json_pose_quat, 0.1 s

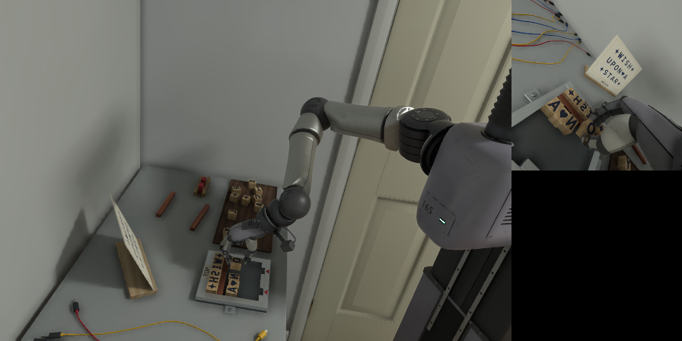R 442 -187 857, 5 -2 -100, 94 -34 5, 21, tips 13 23 105, 20 56 105, 6 56 105, -8 36 47. Base. Camera 681 500 1495, -30 -82 -48, -95 27 14
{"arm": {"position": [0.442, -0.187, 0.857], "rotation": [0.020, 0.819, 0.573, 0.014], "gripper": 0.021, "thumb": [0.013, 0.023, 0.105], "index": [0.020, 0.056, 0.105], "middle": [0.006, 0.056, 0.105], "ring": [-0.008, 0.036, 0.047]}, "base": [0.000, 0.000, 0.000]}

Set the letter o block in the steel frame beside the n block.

{"arm": {"position": [0.443, -0.187, 0.852], "rotation": [0.020, 0.806, 0.591, 0.016], "gripper": 0.006, "thumb": [0.013, 0.032, 0.103], "index": [0.020, 0.052, 0.104], "middle": [0.006, 0.050, 0.104]}}
